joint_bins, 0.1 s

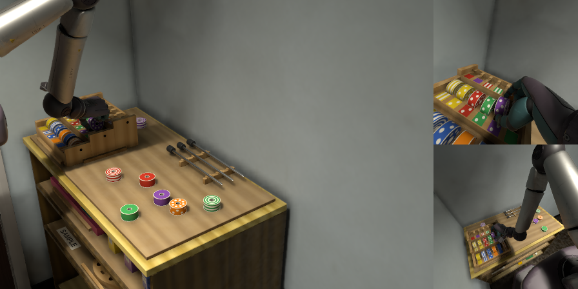R joints 12 66 22 126 -17 -62 1, 470 178 104, 24 45 -86, 94 12 33, 27, tips 15 17 125, 16 73 125, 7 44 66, -10 42 59, -22 41 53. Torso joints 721. Base. Camera -114 -1224 784, 54 70 -46, 79 -61 0

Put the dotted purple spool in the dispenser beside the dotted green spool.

130 129 128 127 124 128 131 33 128 128 128 128 128 128 128 128 128 128 128 128 128 128 128 128 128 128 128
